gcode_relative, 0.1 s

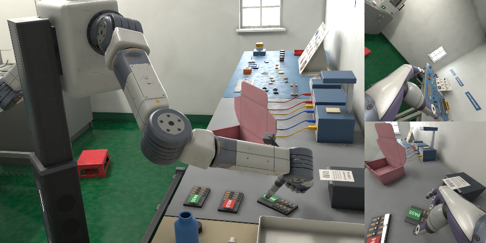R 388 -502 59, -9 55 -83, 99 16 0, 58, tips 15 -3 125, 15 96 125, 6 43 75, -10 40 66, -21 39 60. L 310 499 369, 95 -31 1, -31 -95 8, 96, tips 15 12 123, 21 -106 124, 4 -106 125, -13 -107 122, -28 -104 102. Base. Camera -353 -1232 657, 48 81 -35, 85 -53 -6

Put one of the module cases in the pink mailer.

T1 G91 G1 X-0.2 Y-1.3 Z-1.0
